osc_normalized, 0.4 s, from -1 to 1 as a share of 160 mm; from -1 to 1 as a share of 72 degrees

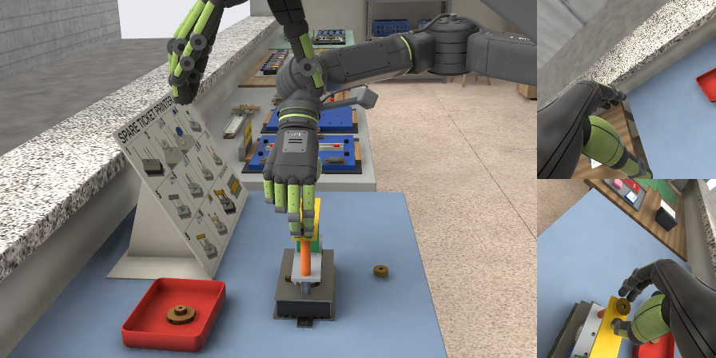R 504 -214 152, 0 0 -100, 13 99 0, 31, tips 15 24 125, 23 69 125, 6 70 125, -10 40 66, -21 39 60. L 551 66 410, 0 0 -100, -100 0 0, 96, tips 15 12 123, 21 -106 124, 4 -106 125, -13 -107 122, -28 -104 102. Base. Camera 503 619 513, 6 -94 -33, -100 -5 -3

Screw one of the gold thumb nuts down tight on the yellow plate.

[-0.002, 0.001, -0.002, -0.002, 0.000, 0.658, 0.34, 0.000, 0.000, 0.000, 0.000, 0.000, 0.000, 0.000, 0.000, 0.000, 0.000, 0.000, 0.000, 0.000, 0.000, 0.000, 0.002, 0.002, -0.001, 0.000, 0.000, 0.000, -1.00, 0.000, 0.000, 0.000, 0.000, 0.000, 0.000, 0.000, 0.000, 0.000, 0.000, 0.000, 0.000, 0.000, 0.000, 0.000, 0.000, 0.000, 0.000]
